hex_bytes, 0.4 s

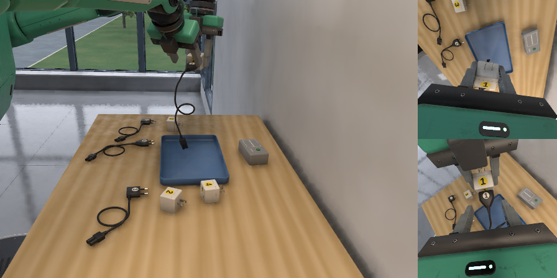R -50 168 856, 25 73 63, 92 2 -39, 56. L -23 187 923, -6 99 -13, 93 1 -38, 39. Camera 440, 2 41 91, 100 -4 0

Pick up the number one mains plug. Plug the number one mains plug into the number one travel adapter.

5DC7ED4BC8008008007DA65176E9787996A35F3FF7
